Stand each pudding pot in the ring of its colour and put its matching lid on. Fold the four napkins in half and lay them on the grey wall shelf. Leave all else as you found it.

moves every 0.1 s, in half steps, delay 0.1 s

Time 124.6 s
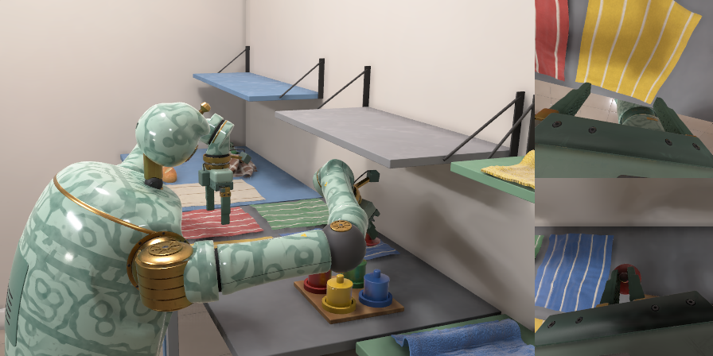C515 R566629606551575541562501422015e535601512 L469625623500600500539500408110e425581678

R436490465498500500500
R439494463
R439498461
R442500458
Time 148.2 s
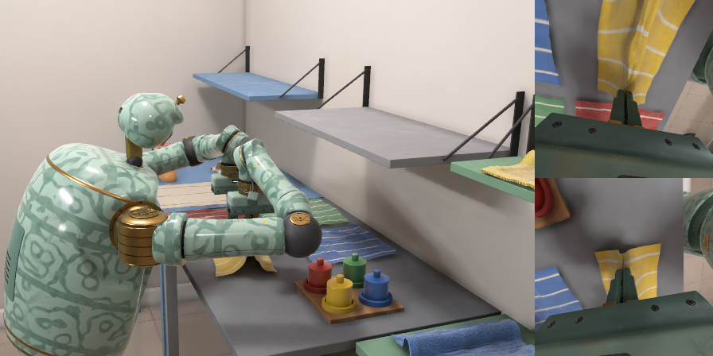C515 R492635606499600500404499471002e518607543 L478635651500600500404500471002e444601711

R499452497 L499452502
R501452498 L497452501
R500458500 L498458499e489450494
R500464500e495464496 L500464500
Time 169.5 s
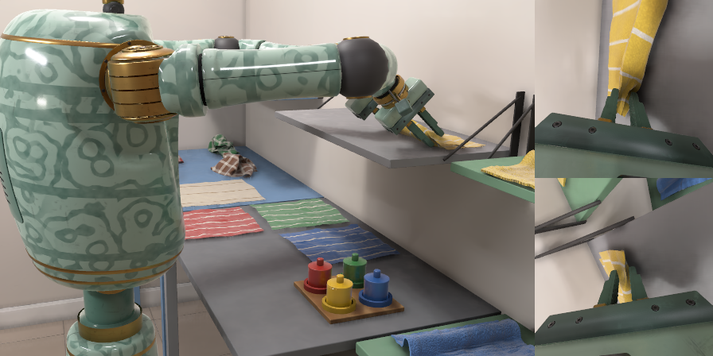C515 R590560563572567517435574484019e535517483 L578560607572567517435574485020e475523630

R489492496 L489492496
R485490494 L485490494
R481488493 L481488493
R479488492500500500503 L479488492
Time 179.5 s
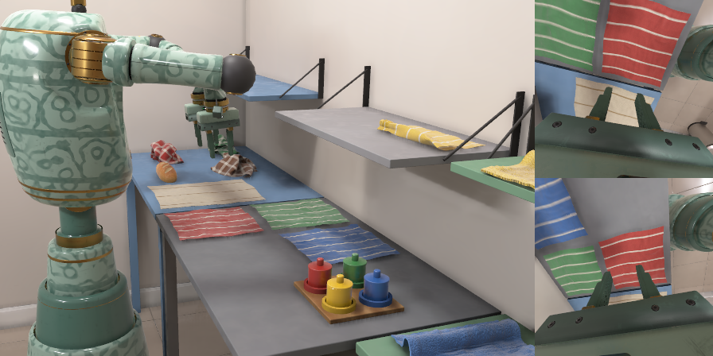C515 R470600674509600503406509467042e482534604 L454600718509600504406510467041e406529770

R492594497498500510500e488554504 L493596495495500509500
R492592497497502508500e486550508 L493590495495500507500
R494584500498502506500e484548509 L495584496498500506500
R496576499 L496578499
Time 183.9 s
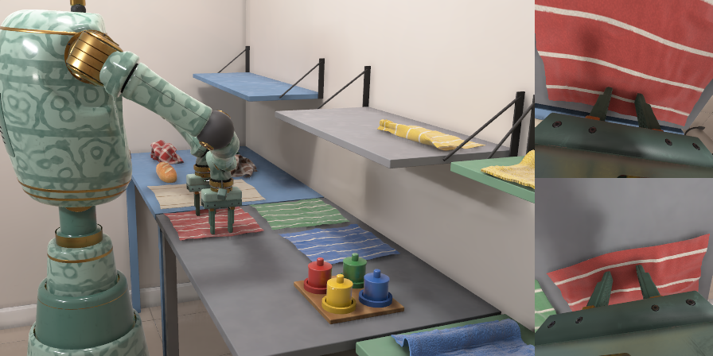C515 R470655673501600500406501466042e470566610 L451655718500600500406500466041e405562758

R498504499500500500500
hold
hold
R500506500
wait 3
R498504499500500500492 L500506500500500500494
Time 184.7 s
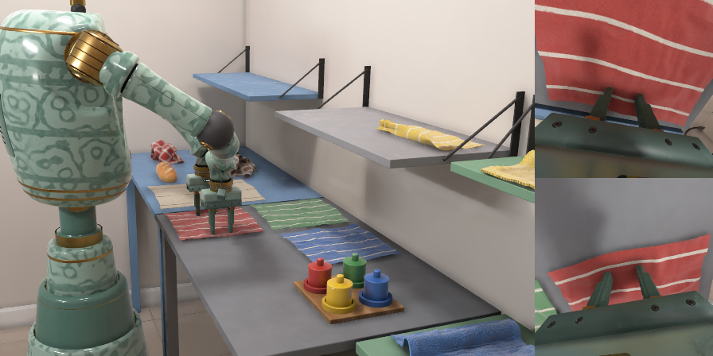C515 R470655673502600500406502466042e470566609 L451655718500600500406500466041e405562758

hold
R500504500500500500492 L500504500500500500494
hold
R500506500
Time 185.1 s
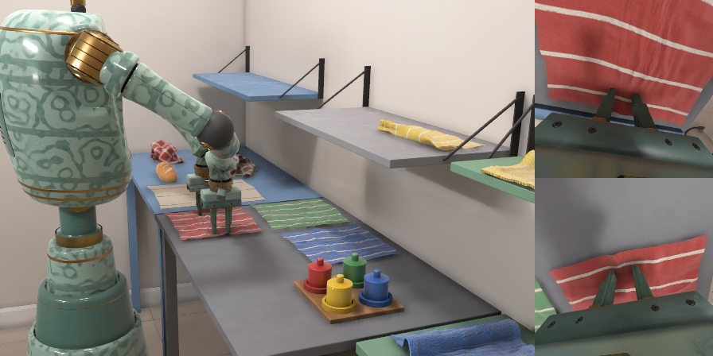C515 R470655673502600500406502466030e470566610 L451655718500600500406500466030e405562758

hold
R500504500500500500495 L498504499500500500494
L498506499
hold
hold
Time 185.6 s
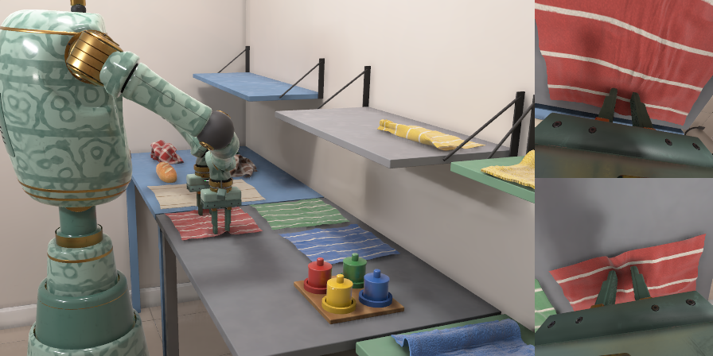C515 R470655673502600500406502466025e470566610 L451655718500600500406500466025e405562758

R500506500502500501494 L500504500498500499495
hold
R500504500500500500500
hold
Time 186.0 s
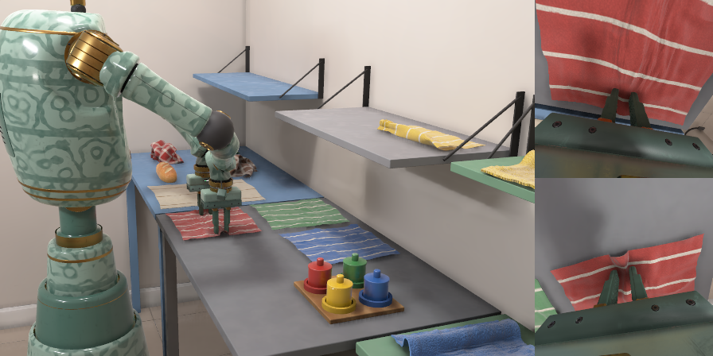C515 R470655673502600501406502466020e470566609 L451654718500600499406500466020e405562758

R500504500500500500495 L498506499500500500494
hold
hold
R500506500 L500504500
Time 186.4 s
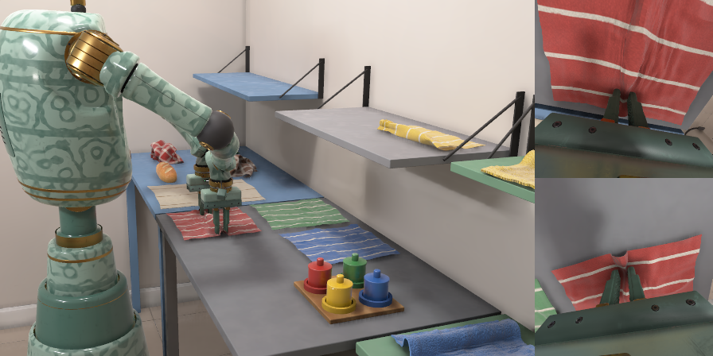C515 R470655673502600500406502466015e470566610 L451655718500600500406500466015e405562758

R500506500500500500495 L500504500500500500495
hold
L498506499
R499504497
R499504497500500500496 L498506499500502500497
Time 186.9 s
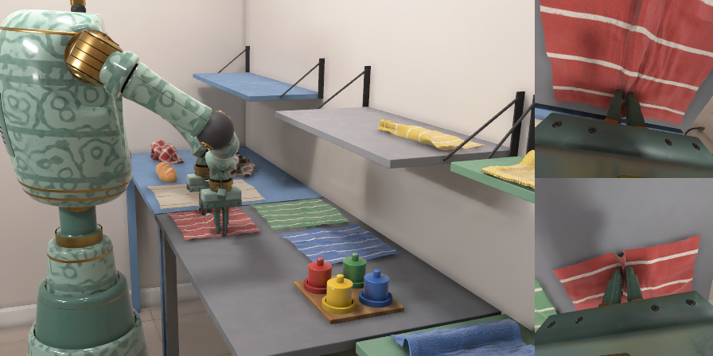C515 R470655673502600500406502466010e470566610 L451655718500600500406500466010e405562758

hold
R500506500500500500504 L499504502500500500504
hold
R500506500500500500495 L500506500500500500495
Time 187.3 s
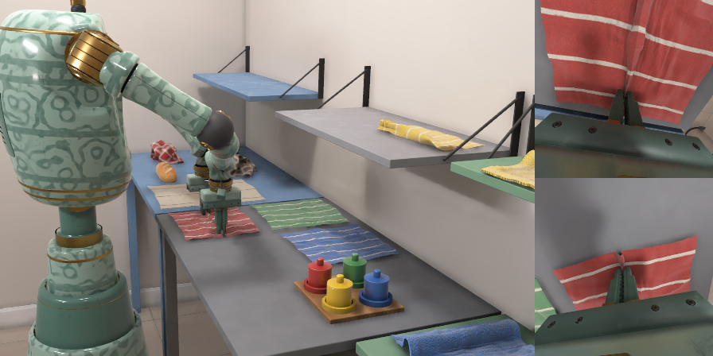C515 R470655673502600500406502466004e470566610 L451655718500600500406500466005e405562758

R500504500
hold
hold
R500506500 L497504501
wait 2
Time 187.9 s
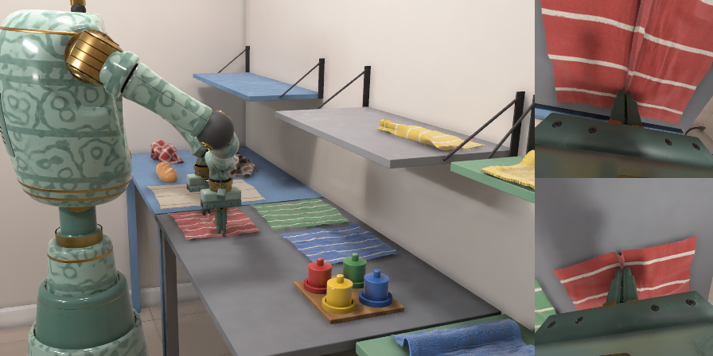C515 R470655673502600500406502466002e470566610 L451654718500600500406500466002e405562758

hold
R501504498501502503500 L498504499499500502500
R501504498502502505500
R500502500 L498502499
R500498500 L497500501
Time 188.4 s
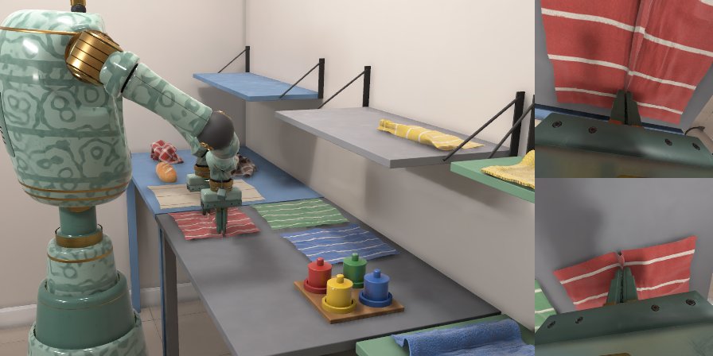C515 R470655673500600501406500467002e470566609 L451654718500600500406500466002e405562758

R500494500 L497494501
R501488498 L500490500
R501482498 L500482500
R500476500 L500476500
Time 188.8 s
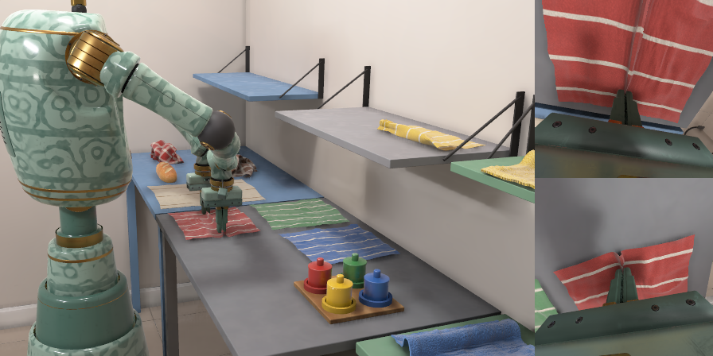C515 R470654673500600501406500467002e470565609 L451654718500600499406500466002e405562758

R500470500 L500470500
R498464499 L500466500
R498458499 L498460499
R500452500 L498452499
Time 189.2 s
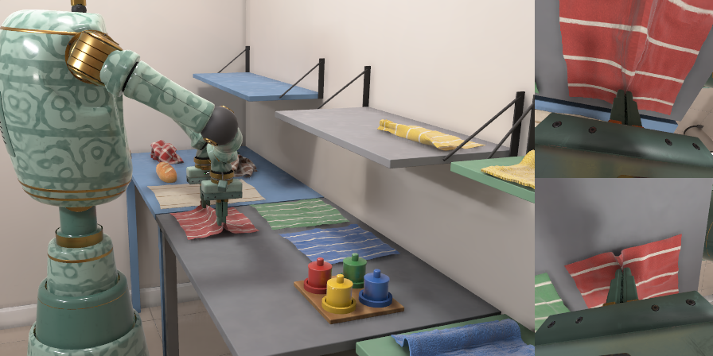C515 R470648673500600501406500467002e473562607 L451648718500600499406500466002e405559761

R500452500 L500452500
R500450500 L500450500
R499450497 L500450500
R499450497 L500450500
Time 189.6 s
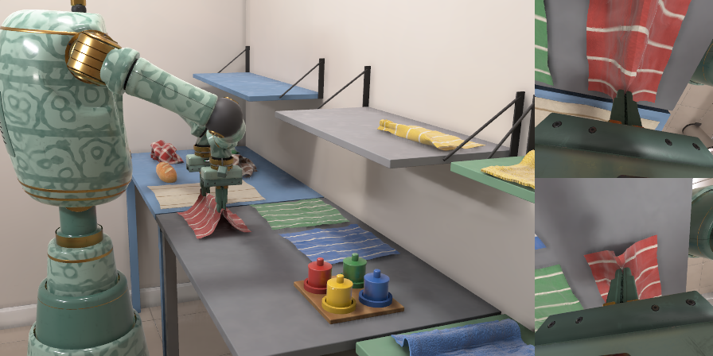C515 R470637673500600501406500467002e476557605 L452637718500600499406500466002e406553764

R500450500498498499500 L500450500
R500448500 L500448500502500501500
R500444500 L500444500
R503438499501500498500 L502438501501500498500
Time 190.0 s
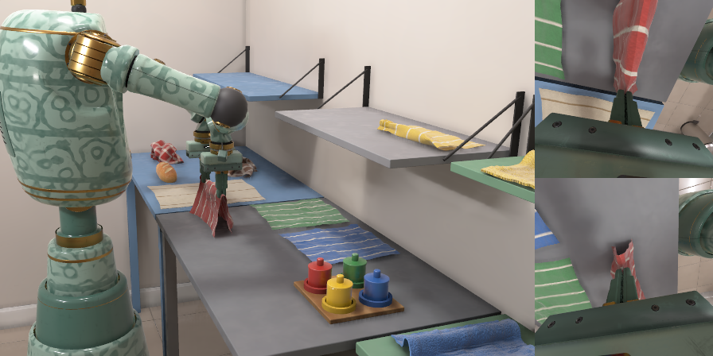C515 R470626673500600500406500466002e478550604 L452626718500600500406500466002e406546766

R504430499501500496500 L504430501501500496500
R504424501501500496500 L503424503501500496500
R506418502502500494500e513444498 L507416505503500497500
R508412501500500494500 L509412505504500495500
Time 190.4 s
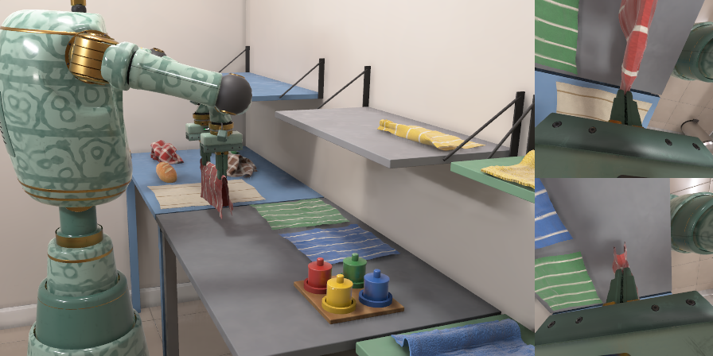C515 R471612674502600502406503467002e481542603 L452612718503600500406503466002e406538769

R509410499500500494500 L507410505502500494500
R508412501502500494500 L507410505502500494500
R508410501503500492500 L507408505505500493500
R508410501501500492500 L507410505505500493500
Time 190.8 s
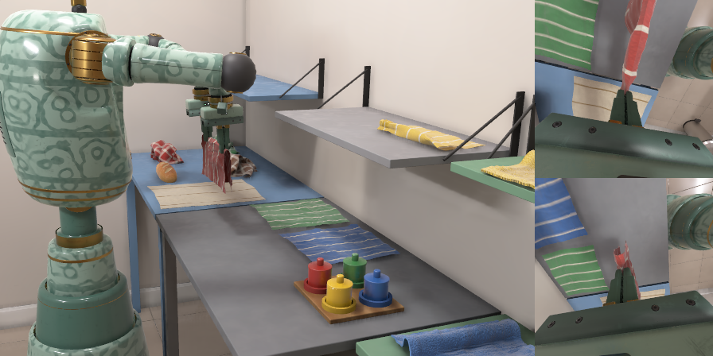C515 R472592675507600504406508467002e483530602 L454592719507600502406507466002e405525771

R508410501500500494500 L509410505504500495500
R508410501500500494500 L508410507502500494500
R510410502501500492500 L508410507503500492500
R512412502502500490500 L511412506505500493500
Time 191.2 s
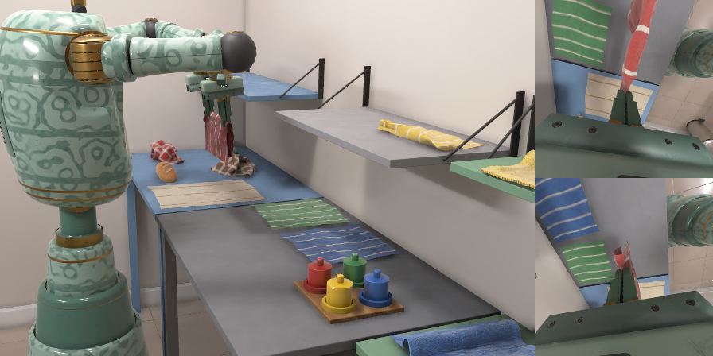C515 R474573675512599505406513467002e483518602 L456573719512599504407513467002e404513772

R514414503502500490500 L512412507505500491500
R516416502504500489500 L516414510506498489500
R519420505505500487500 L517418511507498488500
R521422506504500484500 L519422511507500486500
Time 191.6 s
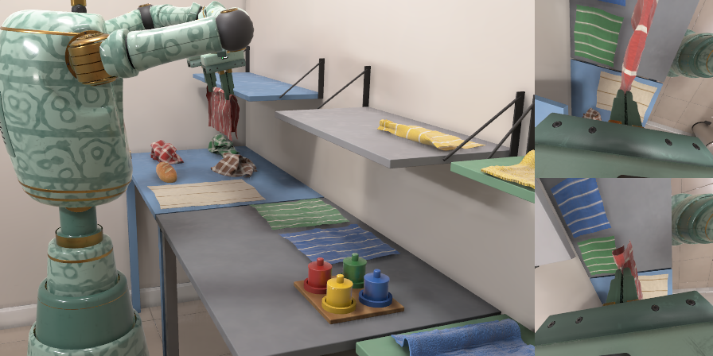C515 R477554676519598508408521467002e481506601 L459554720519598506408520467002e401502770

R523424506504500484500 L521424512507500486500
R523428508504500484500 L521426512505498485500
R521438506503500486500 L517436511505498487500
R516450504502500490500 L514452509506500489500
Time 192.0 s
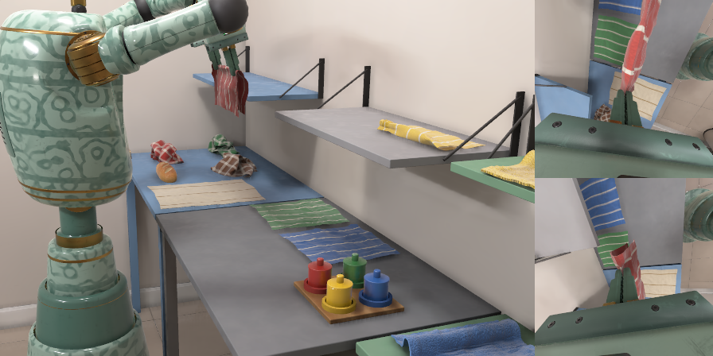C515 R481538678529595512411531468002e478496601 L463537722529595510411531467002e399494769

R512464502503502492500 L512466509505500493500
R508478501 L509478505
R507490498 L503490503503498499500
R505498498499500497500 L501496504
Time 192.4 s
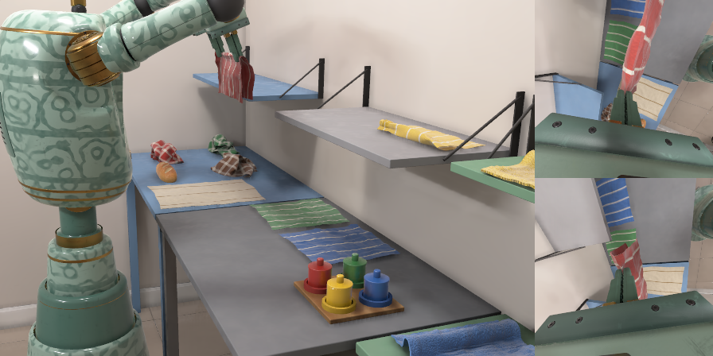C515 R483529679534593514412537469002e476491601 L465530723534593512412536468002e398490767

L501500504
hold
hold
hold
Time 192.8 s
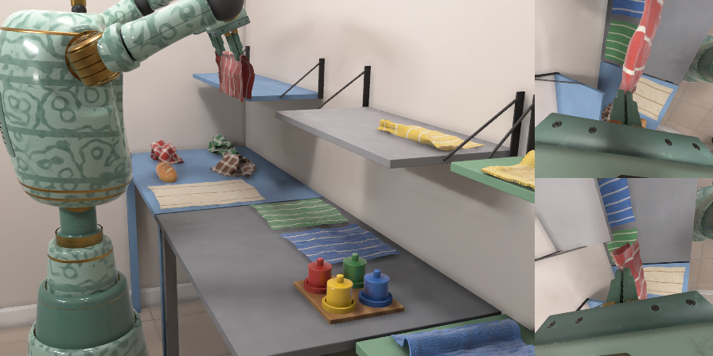C515 R484529679535593514413538468002e476491601 L466529723534593512413537468002e398490767

hold
hold
hold
hold
R504500499 L503502503503500497500
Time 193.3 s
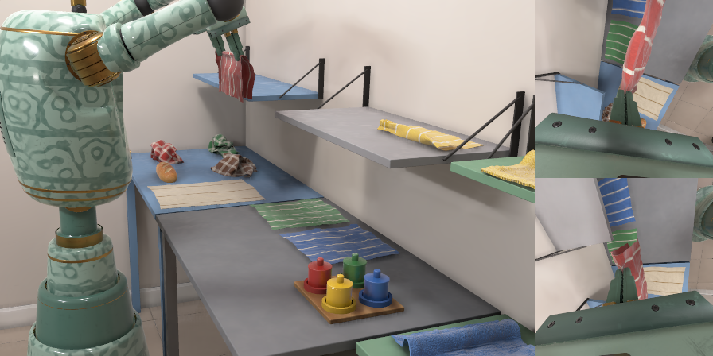C515 R484529679535593514413538468002e476491601 L466529723534593512413537468002e398490767

R506500502499500496500 L505500504504500495500
R511500504501500492500 L511500506503498492500
R514500507503502491500 L514500507503498491500
R516500508503502491500 L517500506504500489500
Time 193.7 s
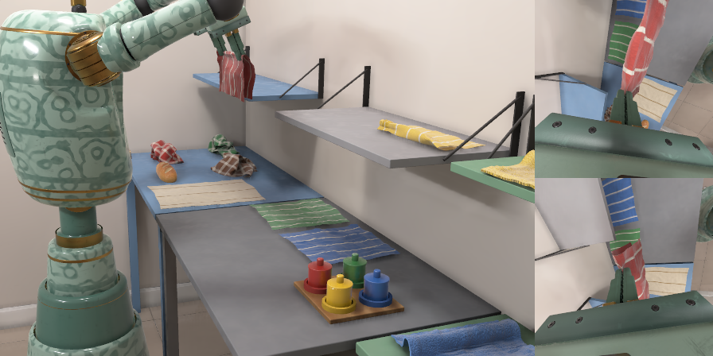C515 R485529680538591514414541468002e476491602 L467529724538591514414541468002e398490767

R516500508503500491500 L518498504503500491500
R512498507503500492500 L513498505503500492500
R507498505502500494500 L508500503
L502500501501500496500
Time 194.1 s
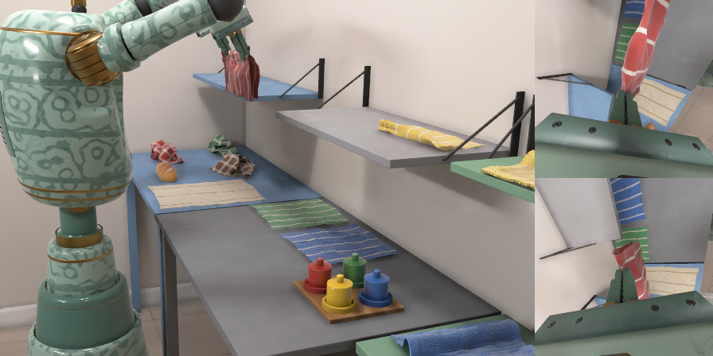C515 R488529681543589516417546470002e476491602 L470529725544588516417547469002e399492768

hold
R500500500
hold
hold
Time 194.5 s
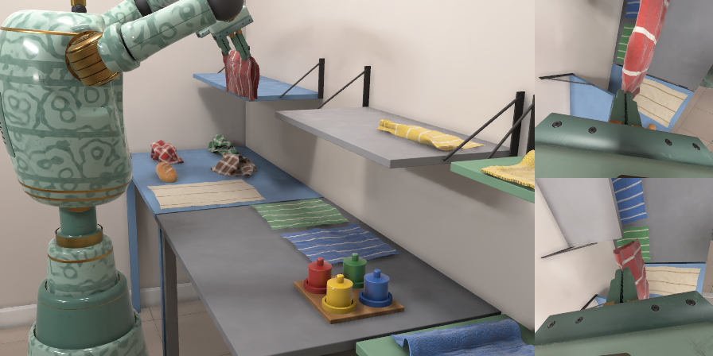C515 R488529682544588516417547470002e476491602 L470529725545588517418548470002e399492768

hold
hold
hold
B500496500
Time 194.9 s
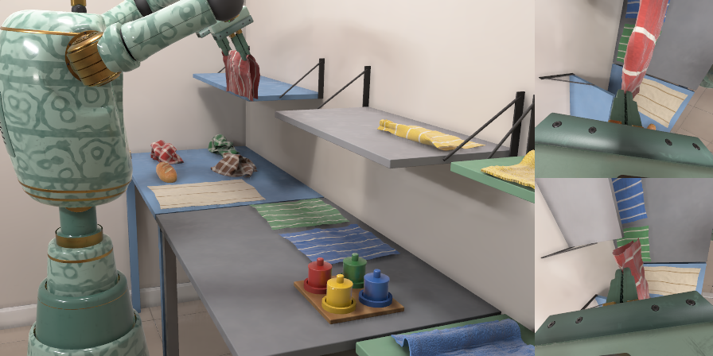C515 R488529682544588516417547470002e476491602 L471529725545588516417548470002e399492768

B501488500
B501479500
B501469500
B502461500
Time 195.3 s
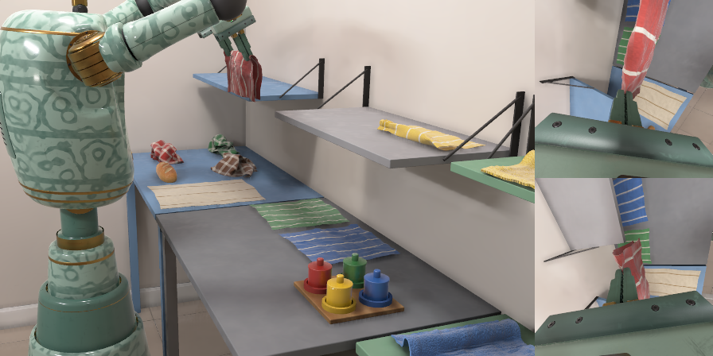C515 R491529677544588516417547470002e478491598 L473529720545588516418548470002e401492764

B502454501
B502449501
B502445501
B503443501
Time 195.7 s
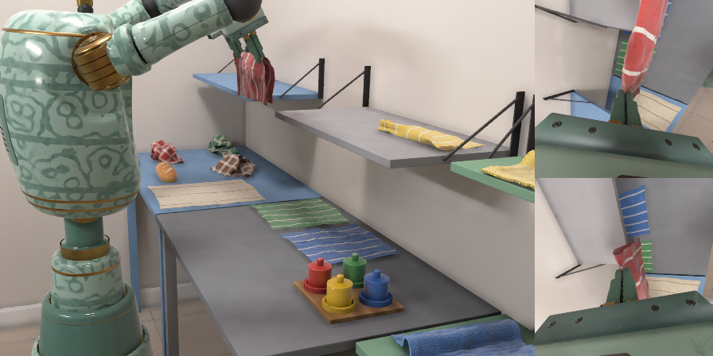C515 R500529658544588516417547470002e486491581 L482529701545588516418548469002e409492747

B503443501
B503444500
B502449500
B502455500
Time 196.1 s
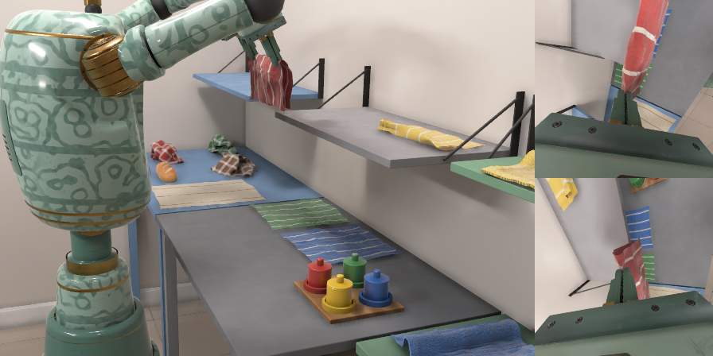C515 R511529636544588516417547470002e497491559 L493529679545588517418548469002e419492725

B502461501
B501469501
L499500504 B501477500
B501487500
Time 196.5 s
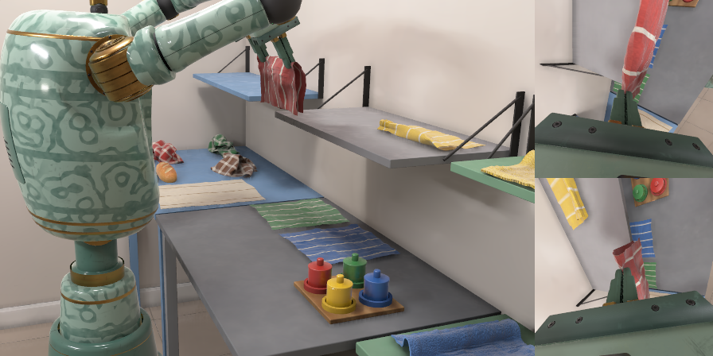C515 R517529622544588517417547469002e505491544 L499529665544588517418548469002e426492709

hold
hold
hold
hold
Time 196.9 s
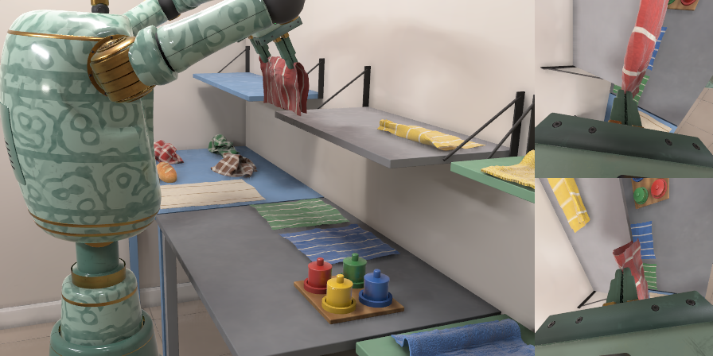C515 R518529621544588516417547469002e506491541 L500529664545588517418548469002e428492706

hold
hold
hold
hold
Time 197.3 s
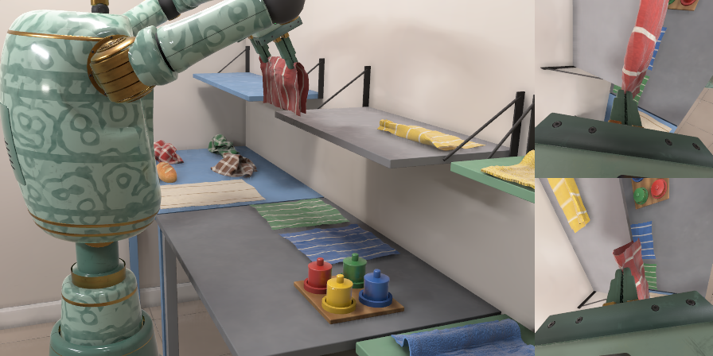C515 R518529620544588516417547469002e506491541 L500529664545588517418548469002e428492706

hold
hold
hold
hold
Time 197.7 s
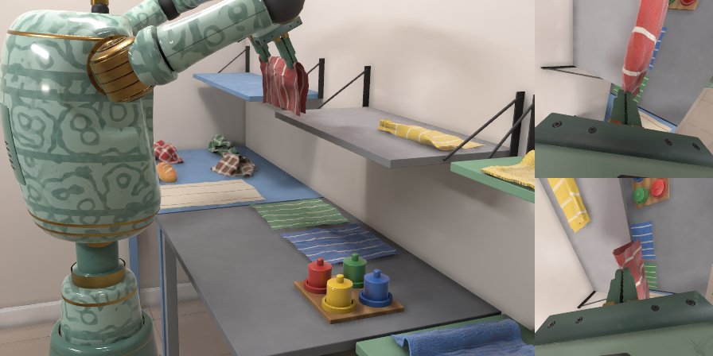C515 R518529621544588516417547469002e506491541 L500529664545588517418548469002e428492706

E500488
E500463
E500435
E500421
E500430
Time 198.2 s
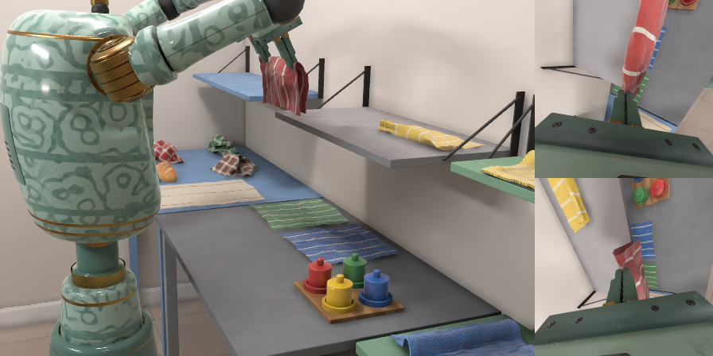C515 R518529621544588516417547469002e506491541 L500529664545588517418548469002e428492706

hold
hold
hold
hold
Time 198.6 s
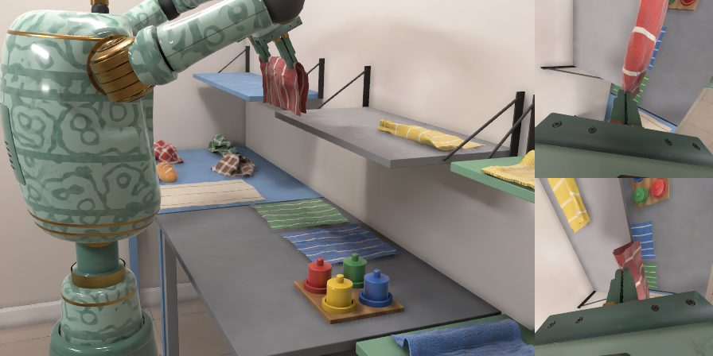C515 R518529621544588516417547469002e506491541 L500529664545588517418548469002e428492706

hold
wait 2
R504500501501500498500 L504500501
R509500503501500496500 L509500503501502498500
R519500505502500494500 L519500505501502496500
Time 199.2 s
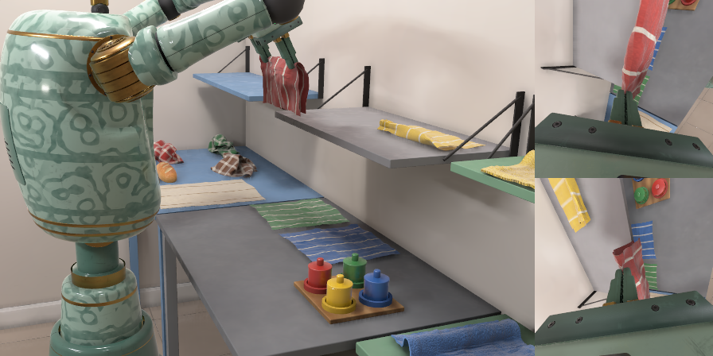C515 R519529621545588517418548469002e506491541 L501529664545588517418548469002e428492706

R529500509503500493500 L529498509503500493500
R540500513503500491500 L541498511503500491500
R548500516504500489500 L548500514504500489500
R555500518505500487500 L556500516506500485500
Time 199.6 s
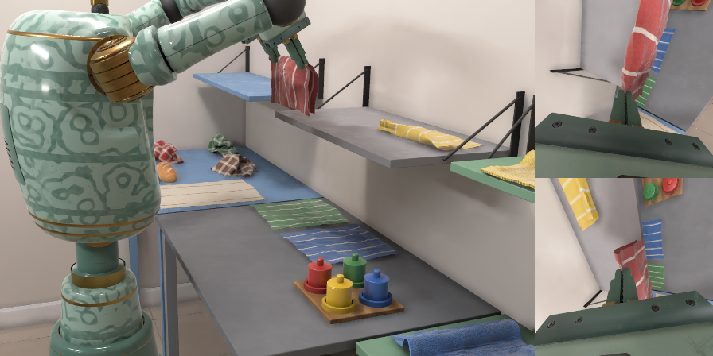C515 R526529623549585518420553470002e507492542 L508529666549585518420552471002e431494706

R561500520507500486500 L561500519504500482500
R563500521508500484500 L561500519504500482500
R563500521506500483500 L564500517506500485500
R561500519506502485500 L564500517506500485500
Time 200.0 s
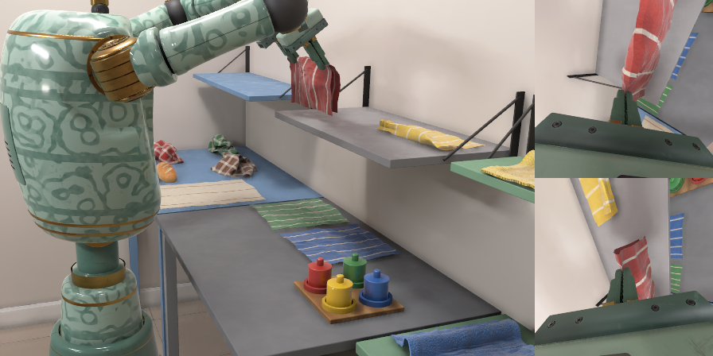C515 R539529627558579522426562473002e508495543 L521529670558579521426562473002e435499704

R561500519506500485500 L564500517506500483500
R563500521506500483500 L561500519506500483500
R563500521508500484500 L561498519506500483500
R563500521508500484500 L563498519504500482500
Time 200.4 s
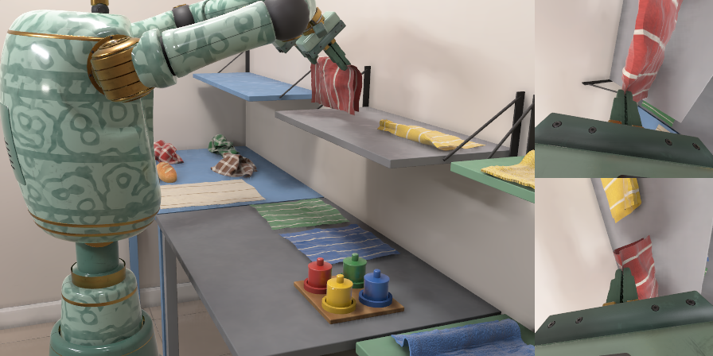C515 R553529632566571524433570475002e509499547 L535529675566571525433570476002e441504701

R563500521506500483500 L564500517504500482500
R563500521506500483500 L563500519506500483500
R561500520506500485500 L561498519506500483500
R563498519507500486500 L562498517506500483500
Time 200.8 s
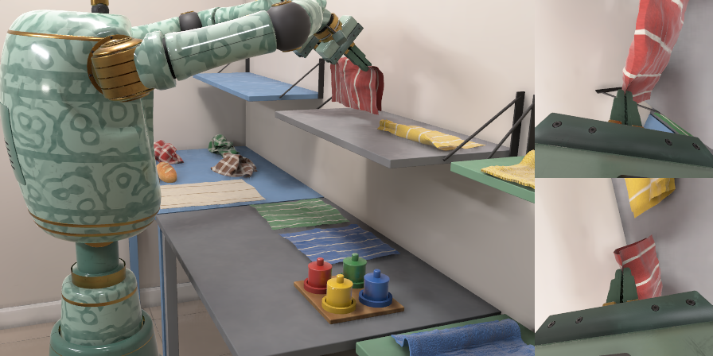C515 R566530636574562527442578478002e510504551 L549530679573563527441578478002e446509697

R563500519508500484500e498512523 L563498519506500483500
R563500521506500483500e494506528 L563500519506500483500
R561500520506500483500 L561500519506500483500
R556500521507500486500 L558500517504500484500
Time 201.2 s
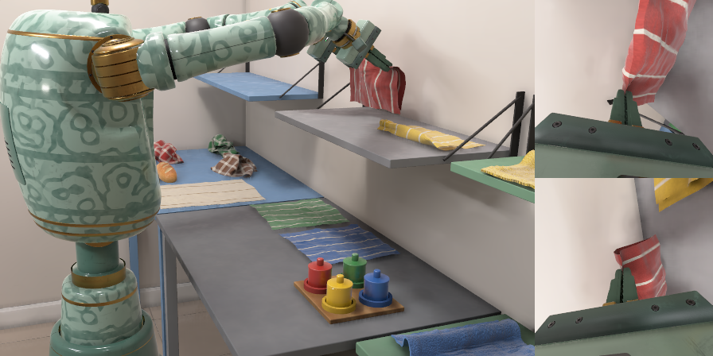C515 R580530640580553529451585482002e509507556 L562530683580553530450585482002e451513691

R551500517507500488500 L553500513504500484500
R542500513504500489500e492510533 L543498510505500487500
R533500510503500491500e491504524 L531498507503500491500
R521498508503500493500e494504521 L521496506502500494500
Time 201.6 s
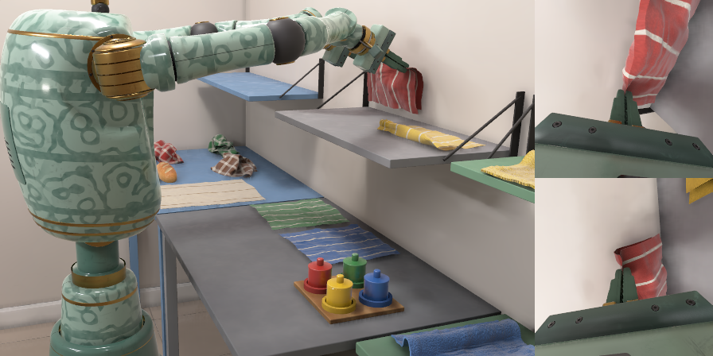C515 R591530643584545531458589484002e508511564 L573530686584545531458590485002e456515683

R513498505 L513498505502500494500
L506496502
hold
R498498499
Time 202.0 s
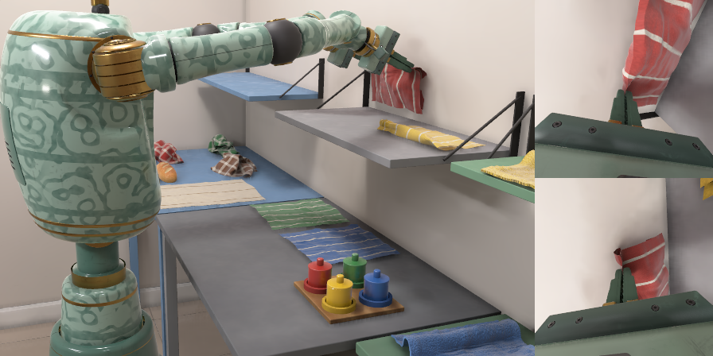C515 R593530644585543531460591485002e507512567 L576530687585542532461591486002e458516680

hold
hold
hold
hold
hold
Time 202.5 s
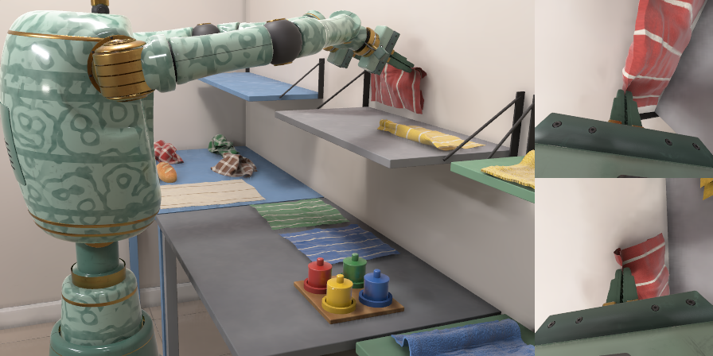C515 R593530644585542531460591485002e507512567 L576530687585542532461591486002e458516680

hold
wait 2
R498502499 L500500500
R500506500503500499500 L501504498499502502500
R500510500 L501510498
